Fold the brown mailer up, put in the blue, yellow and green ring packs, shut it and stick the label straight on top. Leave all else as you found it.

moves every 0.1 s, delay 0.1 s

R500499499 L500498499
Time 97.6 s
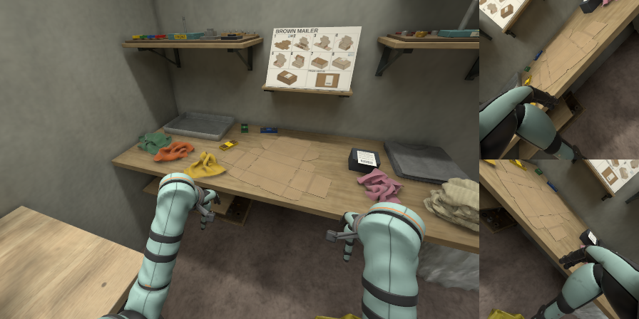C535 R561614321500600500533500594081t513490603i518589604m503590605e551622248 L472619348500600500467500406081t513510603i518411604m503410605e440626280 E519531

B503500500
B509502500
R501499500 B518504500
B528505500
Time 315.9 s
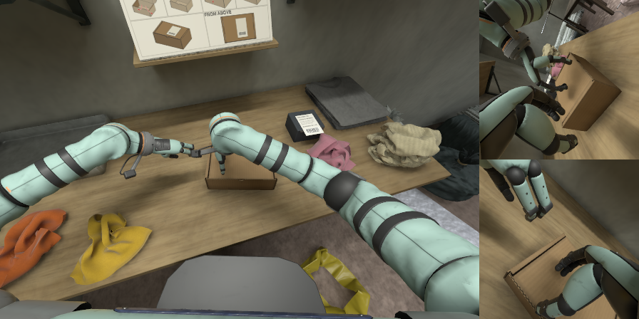C554 R483627338499597475484524596050t513508605i518569605m503570605e555594297 L453624345512593535402518487033t513484604i518438605m503438605e379581272 E501551

R537492507511500501500t500502500i500499500m500498500 L530496518483502507500
R547497509514499501500t500508499i500492499m500495499 L530496519483501507500
R552500510516499502500t500495500i500502500m500501500 L527496517484501506500
R552501511517499502500t500496500m500501500 L516496509491501503500
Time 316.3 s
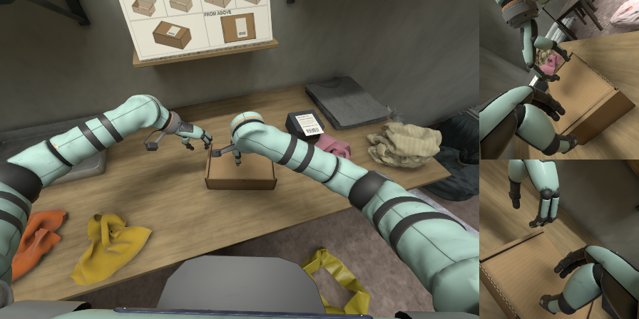C554 R497623342498600491483509598039t513515604i518566605m504567605e570594295 L465623353503600508401504487033t513484604i518438605m503438605e394577293 E501551

R551501511517499501500 L505497502498500501500
R549502510518499501500
R547503510518499502500e545495471
R548503511518500502500e541493470
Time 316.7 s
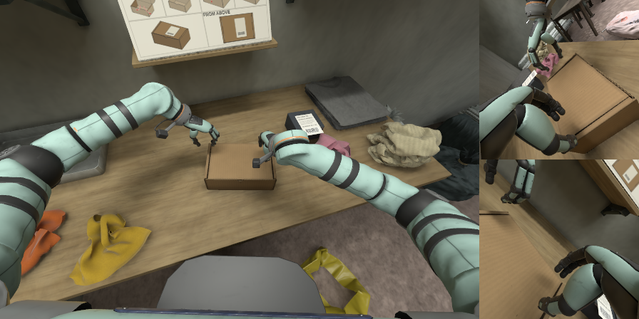C554 R519624348495598517482483597044t513511604i518567605m504568605e592595284 L468623355500600500401500487033t513484604i518438605m503438605e399575298 E501551

R549503512518500503500e536494468
R549503513518499503500e531495467
R550502513518499503500e525497467
R550500513518499504500e519501467
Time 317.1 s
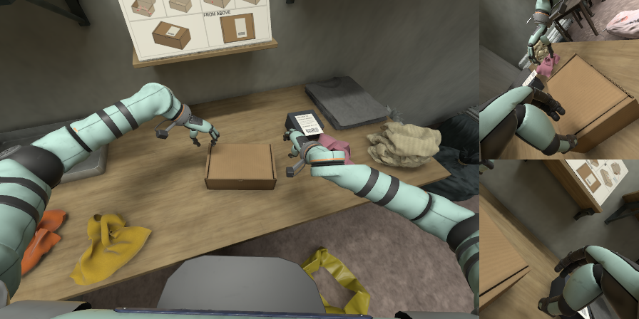C554 R540625355491590542482457588044t513511604i518568605m504568605e608592271 L468623355500600500401500487033t513484604i518438605m503438605e399575298 E501551

R550499513518499504500e511507468
R550499513517499504500
R546500514515500503500
R535507516511500502500
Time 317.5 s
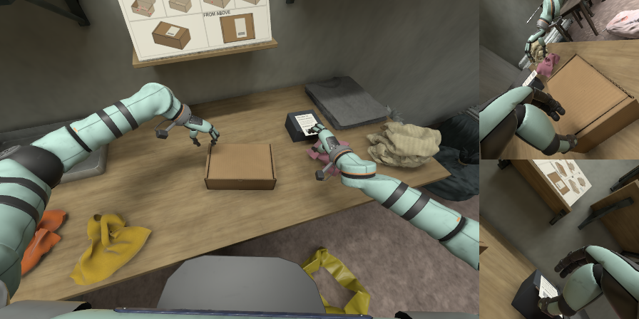C554 R562625362485575564483434574044t513511604i518568605m504568605e614594257 L468623355500600500401500487033t513484604i518438605m503438605e399575298 E501551

R522514517508500502500
R509520518
R499522516
R496513509
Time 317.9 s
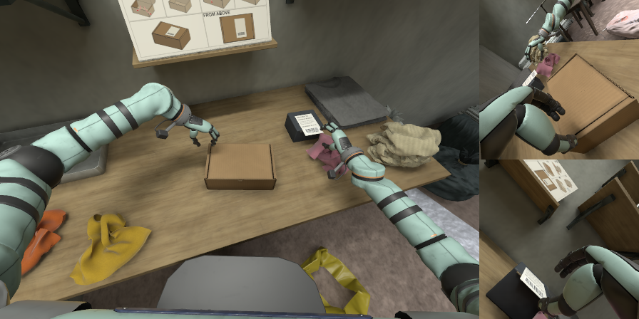C554 R572630370482567572485426565044t513511604i518568605m504568605e602607253 L468623355500600500401500487033t513484604i518438605m503438605e399575298 E501551

R498503502
hold
hold
hold
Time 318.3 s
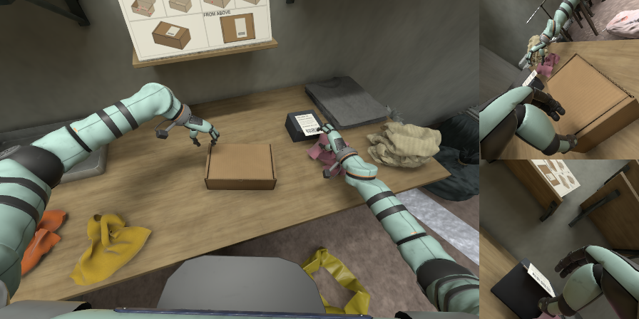C554 R572634372483567572485426565044t513511604i518568605m504568605e597610255 L468623355500600500401500487033t513484604i518438605m503438605e399575298 E501551

hold
R499498500
L500499500
R499498499
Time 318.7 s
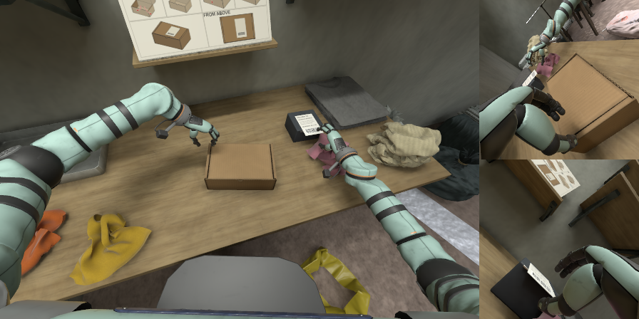C554 R572634372483567572485426565044t513511604i518568605m504568605e597610255 L468623355500600500401500487033t513484604i518438605m503438605e399575298 E501551

hold
hold
R499501506t500504500i500497500m500497500
R498505513t500505500i500495500m500495500
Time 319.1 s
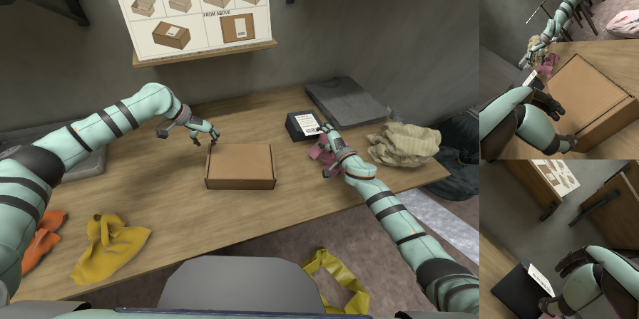C554 R571634373483567572485426565044t513511604i518568605m504568605e597610255 L468623356500600500401500487033t513484604i518438605m503438605e399575298 E501551

R497506515t500505500 L499499499
R497506515t500505500i500496500m500495500
R497506514500501499500t500504500i500496500m500495500
R498505513t500504500i500496500m500495500
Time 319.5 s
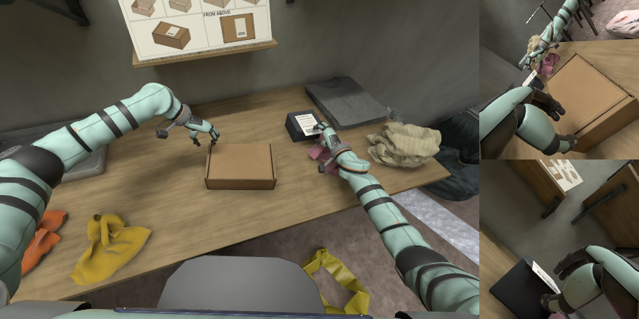C554 R571638380483567572485426565033t513516604i518562605m504562605e591612261 L468623356500600500401500487033t513484604i518438605m503438605e399575298 E501551

R499502508t500504500m500495500
Rt500504500i500496500m500495500
Rt500504500m500495500
Rt500504500i500497500m500495500
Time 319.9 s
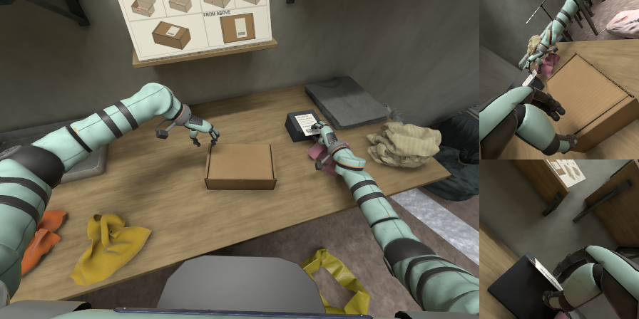C554 R570639383484567572485426565024t513521604i518558605m504556605e586612265 L468623355500600500401500487033t513484604i518438605m503438605e399575298 E501551

Rt500504500i500497500m500495500
Rt500504500i500497500m500495500
Rt500504500i500497500m500495500
Rt500504500i500497500m500495500
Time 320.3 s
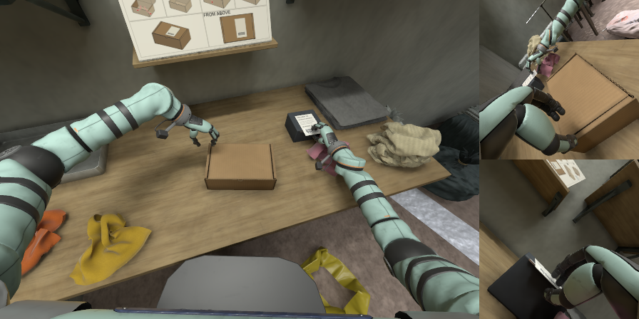C554 R570639383484567572485426565015t513525604i518554605m504550605e586612265 L468623355500600500401500487033t513484604i518438605m503438605e399575298 E501551

Rt500504500i500497501m499500500
Rt499504500i500497500m500501499
Rt499504500i500496500m500501499
Rt500504500i500494500
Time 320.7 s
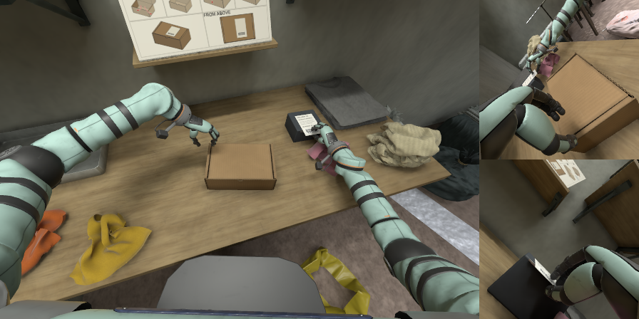C554 R570639383484567572485426565008t513529605i517551605m503550605e586612265 L468623356500600500401500487033t513484604i518438605m503438605e400575298 E501551

Rt500505500
Rt500505500i501500500
R499495499t500503499i500497499
R499491500t501506498i500494498m500498500
